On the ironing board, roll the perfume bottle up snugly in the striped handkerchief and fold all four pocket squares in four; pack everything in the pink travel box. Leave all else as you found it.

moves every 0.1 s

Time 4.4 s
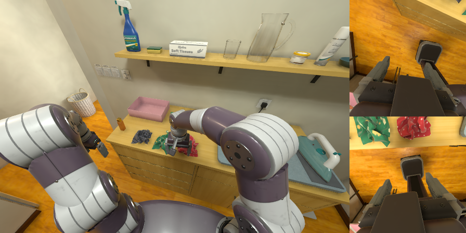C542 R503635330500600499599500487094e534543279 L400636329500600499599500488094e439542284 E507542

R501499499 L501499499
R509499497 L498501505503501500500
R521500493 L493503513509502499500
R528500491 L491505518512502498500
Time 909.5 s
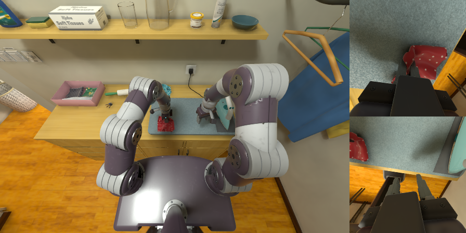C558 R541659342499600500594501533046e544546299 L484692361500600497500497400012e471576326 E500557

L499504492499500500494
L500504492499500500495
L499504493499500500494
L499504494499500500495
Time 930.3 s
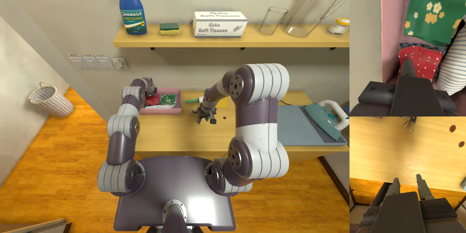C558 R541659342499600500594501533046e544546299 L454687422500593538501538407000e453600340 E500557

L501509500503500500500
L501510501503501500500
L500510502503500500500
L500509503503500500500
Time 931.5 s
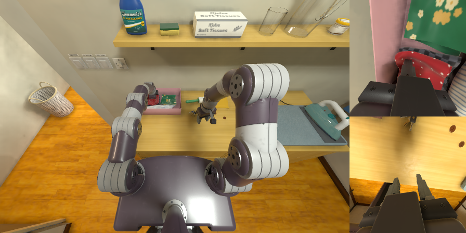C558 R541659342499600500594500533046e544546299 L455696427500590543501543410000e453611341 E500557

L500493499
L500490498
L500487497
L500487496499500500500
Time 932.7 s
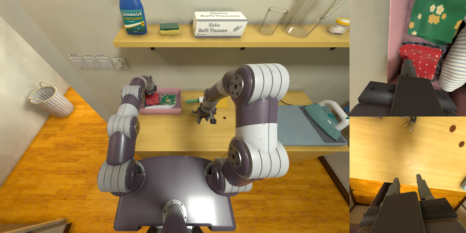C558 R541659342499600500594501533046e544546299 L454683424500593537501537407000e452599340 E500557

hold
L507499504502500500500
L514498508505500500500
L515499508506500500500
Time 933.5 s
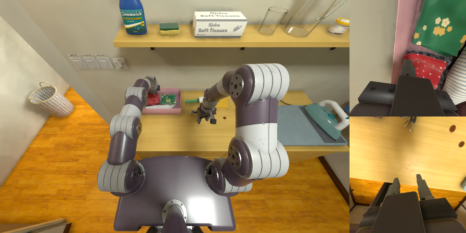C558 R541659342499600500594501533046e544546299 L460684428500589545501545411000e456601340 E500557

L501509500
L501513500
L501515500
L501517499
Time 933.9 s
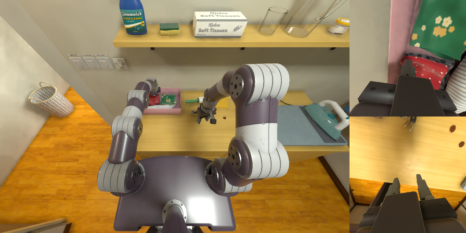C558 R541659342499600500594501533046e544546299 L460689429500590545501545410000e456607340 E500557

L500516499
L500510499
hold
hold
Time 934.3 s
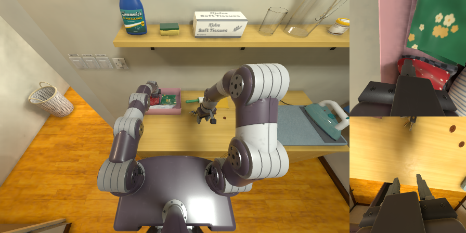C558 R541659342499600500594501533046e544546299 L460694429500589545501545411000e456611341 E500557

hold
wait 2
L500500498
L500501498
L500501499
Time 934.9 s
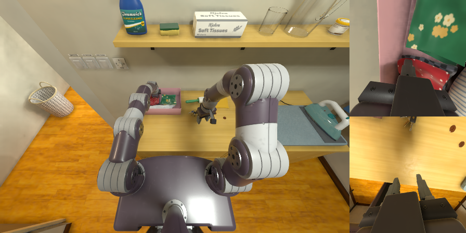C558 R541659342499600500594501533046e544546299 L460695429500589545501545411000e456612341 E500557

L500501499
L500501499
L499502499
L499502498
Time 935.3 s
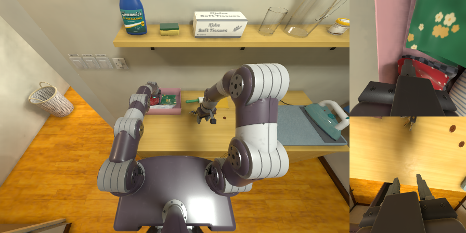C558 R541659342499600500594501533046e544546299 L460696429500589545501545411000e456613341 E500557

L500502498
L501502499
L500499499
hold
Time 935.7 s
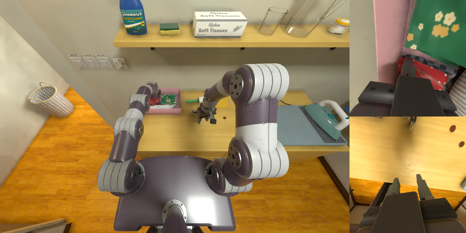C558 R541659342499600500594501533046e544546299 L460696429500589545501545411000e456613341 E500557

hold
hold
hold
hold
L501496498
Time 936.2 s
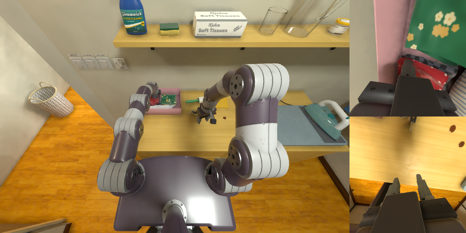C558 R541659342499600500594501533046e544546299 L460696429500589545501545411000e456613341 E500557

L501493497501500501500
L501489497
L500487495
L500484494498500500500
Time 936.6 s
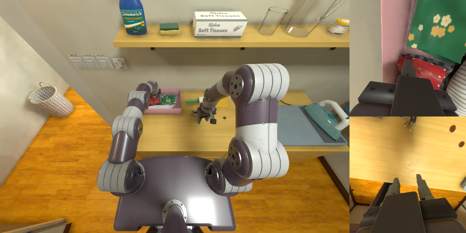C558 R541659342499600500594501533046e544546299 L460691427499589545500545411000e456607340 E500557

L500480492496500500500
L500476490494500500500
L500474488494500500500
L500474486494500500500
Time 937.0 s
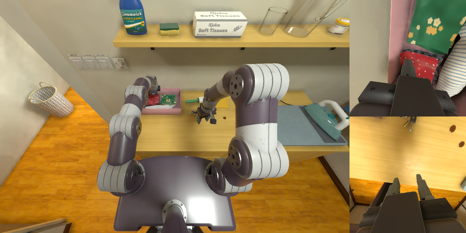C558 R541659342499600500594501533046e544546299 L460682423499592539500539408000e456598339 E500557

L501475484494500499520
L501477482494500499500
L500479479493500500500
L501480476493500500500
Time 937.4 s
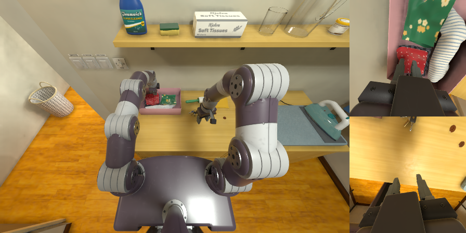C558 R541659342499600500594501533046e544546299 L461672416500595531500531405020e456588337 E500557

L502481473493500500500
L503482469493500500500
L502485469493500500500
L501490479
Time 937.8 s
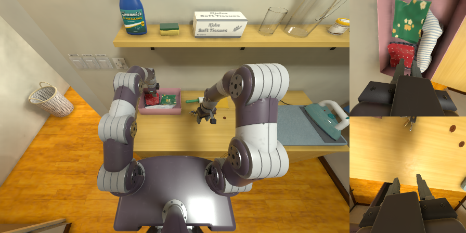C558 R541659342499600500594501533046e544546299 L461666404500597522500522403020e457576332 E500557

hold
hold
hold
hold
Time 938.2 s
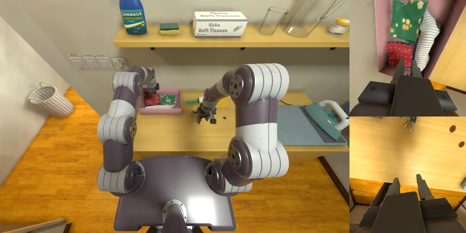C558 R541659342499600500594501533046e544546299 L462666403500598521500521402020e457575331 E500557

hold
B500496500
B500490500
B500483500
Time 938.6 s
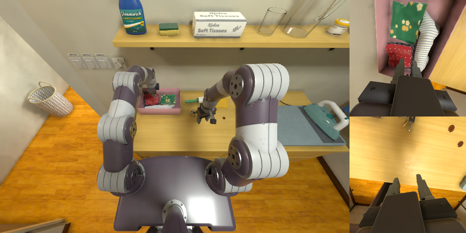C558 R542659342500600500594500533046e544546299 L462666404500598521500521402020e457575331 E500557

B500475500
B500468500
B500461500
B500455500
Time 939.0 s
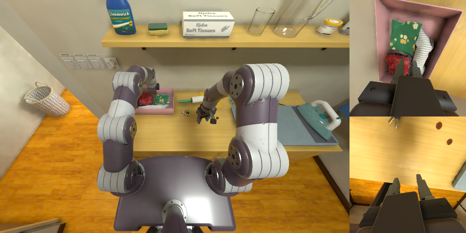C558 R542659342500600500594500533046e542546299 L462666403500598521500521402020e455575331 E500557

B500450501
B500445501
B500440500
B500436500
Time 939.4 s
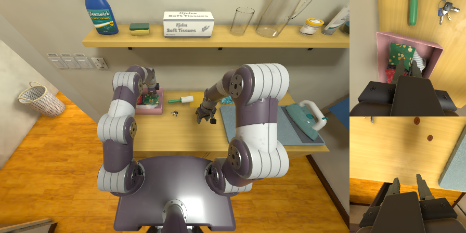C558 R541659342500600500594500533046e541546299 L462666403500598521500521402020e454575331 E500557

B500432500
B500430500
B500427500
B500427500
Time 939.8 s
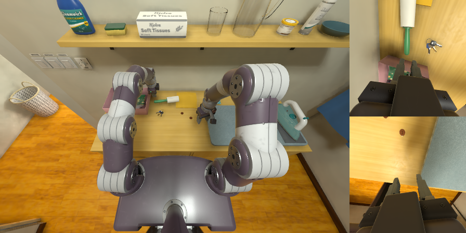C558 R541659342499600500594500533046e540546299 L462665403500598521500521402020e453575331 E500557

B500427500
B500427501
B500428501
B500430500
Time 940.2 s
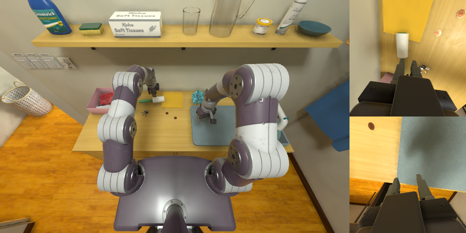C558 R541659342499600500594501533046e540546299 L461665403500598521500521402020e453575331 E500557

B500433500
B500436500
B500441500
B500445500
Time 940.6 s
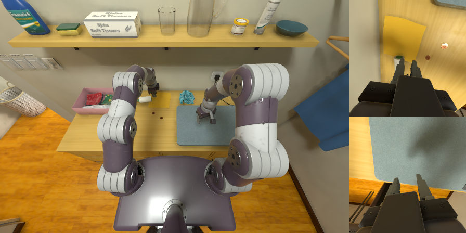C558 R541659342499600500594501533046e540546299 L461665403499598521500521402020e453575331 E500557

B500450500
B500456501
B500463501
B500469500
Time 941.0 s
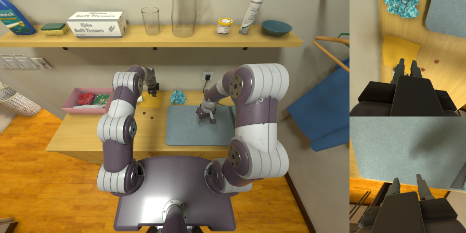C558 R541659342499600500594501533046e541546299 L461665403499598521500521402020e454575331 E500557

B500476500
B500483500
B500491500
hold
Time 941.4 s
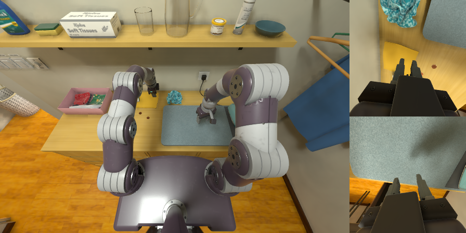C558 R540659342499600500594501533046e543546299 L461665403499598521500521402020e455575331 E500557

hold
hold
hold
hold
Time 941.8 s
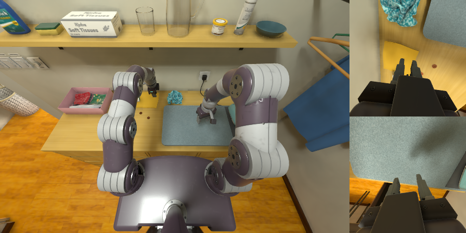C558 R541659342499600500594500533046e544546299 L462665403500598521500521402020e457575331 E500557

L515507502500500500524
L527515504501500500500
L531519505
L529520505501501500506
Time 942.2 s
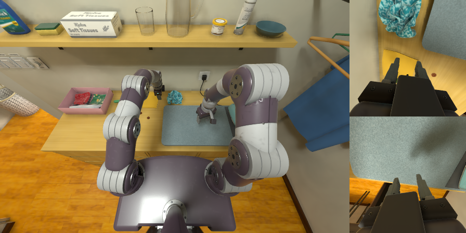C558 R541659342499600500594500533046e544546299 L472672406499598522500522402050e462580333 E500557

L526521505
L523521504502500500500
L521522504
L518521503502500499500
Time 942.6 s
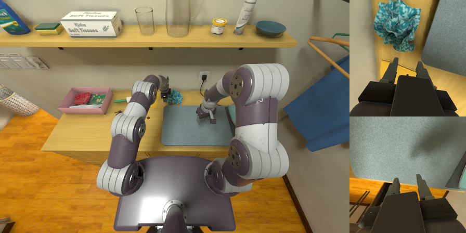C558 R541659342499600500594500533046e544546299 L482682408499597523500523403050e468590335 E500557

L511513502
L503504500
hold
hold
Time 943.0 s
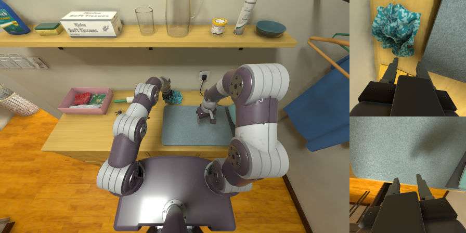C558 R541659342499600500594501533046e544546299 L483684408500597524500524403050e469593336 E500557

L500499499500494499494
L501499499500487497500
L501499498500484496500
L501499498499483496500
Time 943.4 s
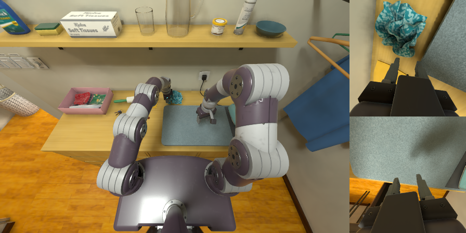C558 R541659342499600500594501533046e544546299 L484684408500597524519524405044e469593336 E500557

L501499498499483496500
L502499498500484496500
L502499498500484496500
L501499498500484496500
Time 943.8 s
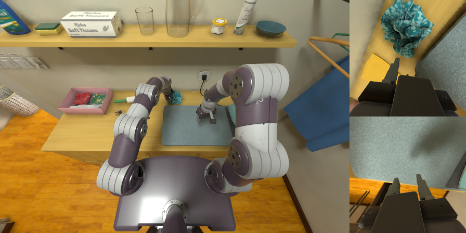C558 R541659342499600500594501533046e544546299 L485684408499597523543521412044e470593336 E500557

L501499499500484496500
L501499499499484496500
L501499498499484496500
L501499498500484496500
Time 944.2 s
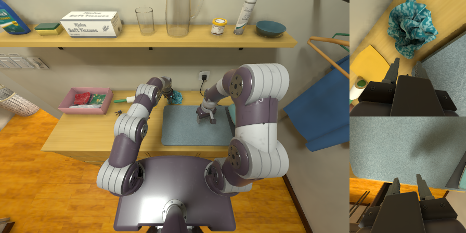C558 R541659342499600500594501533046e544546299 L485684408500598522564517425044e470594336 E500557

L501499499500484496500
L501499499499484496500
L501499499499484496500
L501499498500484497500
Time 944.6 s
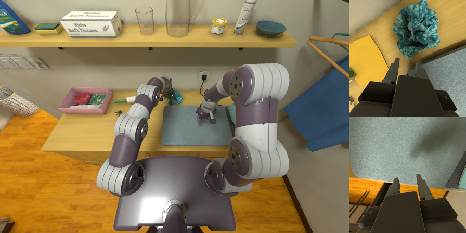C558 R541659342499600500594501533046e544546299 L486684408500598521581512443044e470595336 E500557

L501499498500484497500
L501499499500484496503
L501500499500484496500
L500501499500485497496
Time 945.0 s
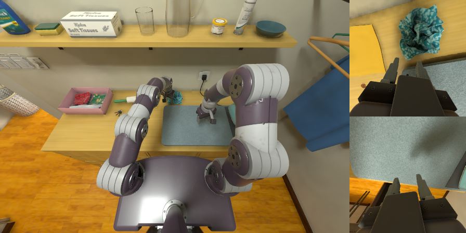C558 R541659342499600500594501533046e544546299 L486684408500598521593508464045e471595336 E500557

L500502499500486497500
L500504500500487497500
L501505500500486497500
L501506500500486497500
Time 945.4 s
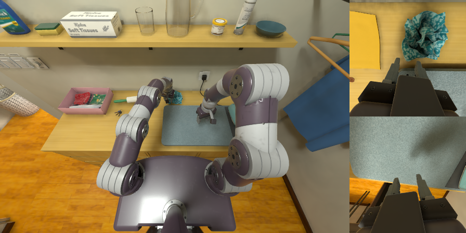C558 R541659342499600500594501533046e544546299 L487687408500598521599504485042e471597337 E500557

L500507499500486497500
L500506499501487497500
L500504499501492498500
hold
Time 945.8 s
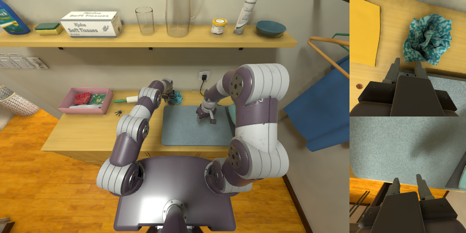C558 R541659342499600500594501533046e544546299 L487689408500598521600501499042e471599337 E500557

hold
hold
L498503499500500499494
L498507499
L498509499
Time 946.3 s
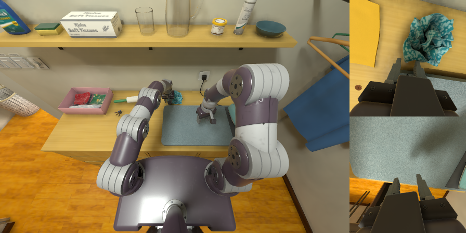C558 R541659342499600500594501533046e544546299 L486691408500598521600500499036e471601337 E500557

L498508499500500500500
L499508499
L499507500
L499506500
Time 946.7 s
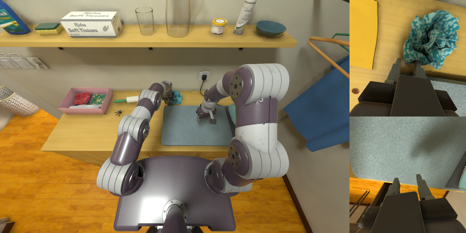C558 R541659342499600500594501533046e544546299 L486695408500598521600500499036e470604338 E500557

L499506501
L500506502
L499506502
L499503501
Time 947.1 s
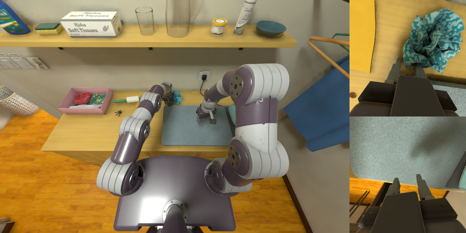C558 R541659342499600500594501533046e544546299 L486698409500598521600500499036e470608338 E500557

hold
hold
hold
L500499499500500500492
L501499499
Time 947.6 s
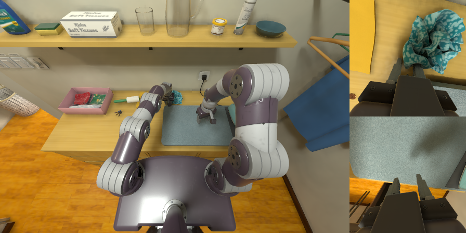C558 R541659342499600500594501533046e544546299 L486698410500598521600500499028e470609338 E500557

hold
hold
L500499499500500500493
hold
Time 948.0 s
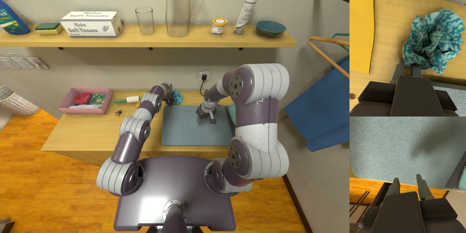C558 R541659342499600500594501533046e544546299 L486698410500598521600500499021e470609338 E500557

hold
L500498499
L500498499500500500493
hold
L501499498
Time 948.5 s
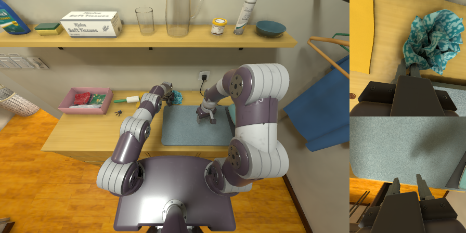C558 R541659342499600500594501533046e544546299 L486698410500598520600500499014e471610338 E500557

hold
hold
hold
L499499499500500500494
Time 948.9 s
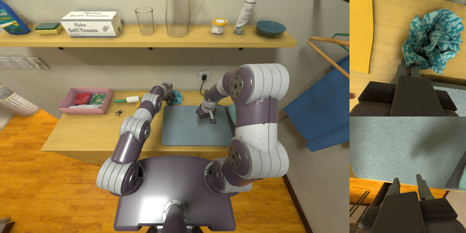C558 R541659342499600500594501533046e544546299 L487698410500598520600500499014e471610338 E500557

L500499499
hold
hold
L500499499500500500495
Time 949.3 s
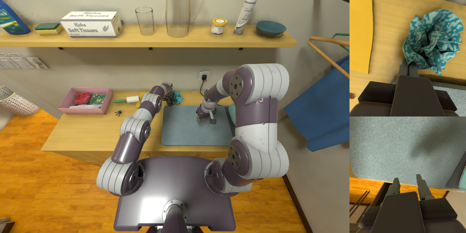C558 R541659342499600500594501533046e544546299 L487698410500598520600500499008e471610338 E500557

hold
L500500498
hold
hold
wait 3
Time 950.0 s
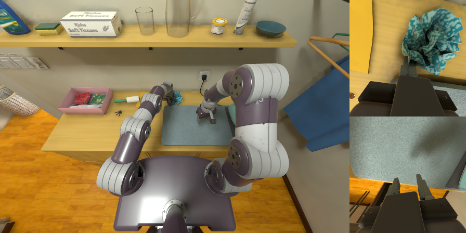C558 R541659342499600500594501533046e544546299 L487698410500598520600500500003e471610338 E500557

L500493498
L500486498
L499481497501500500500
L499481496
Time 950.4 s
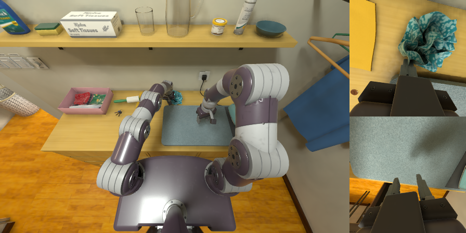C558 R541659342499600500594501533046e544546299 L487693409500598521600500500003e471605338 E500557

L499481495
L499481495
L498480492499503500500
L497479489497506501500
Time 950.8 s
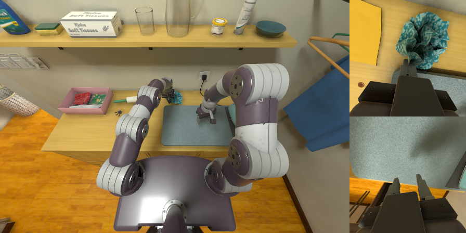C558 R541659342499600500594501533046e544546299 L487686407501598521600500498003e471596336 E500557

L497477484496507501500
L497477480496507501500
L498480478497508502500
L498483477496508502500
